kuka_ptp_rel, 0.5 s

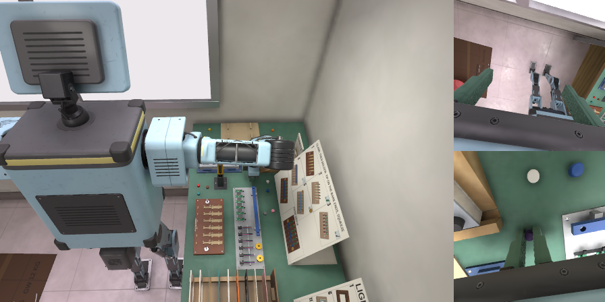R joints 84 98 -123 110 -108 45 -71, 191 -545 12, 0 0 -100, -100 0 0, 13. L joints -18 146 38 97 137 -83 36, 418 262 475, 0 0 -100, 0 -100 0, 110. Torso joints 513. Base. Camera -574 -401 1146, 63 -2 -77, -3 -100 0

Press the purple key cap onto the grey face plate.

R: PTP_REL {A1 1.43, A2 5.02, A3 7.34, A4 5.96, A5 1.80, A6 9.23, A7 -1.44}
R: GRIP(0.0)
L: PTP_REL {A1 -0.07, A2 -0.03, A3 -0.03, A4 -0.05, A5 -0.03, A6 0.01, A7 -0.06}
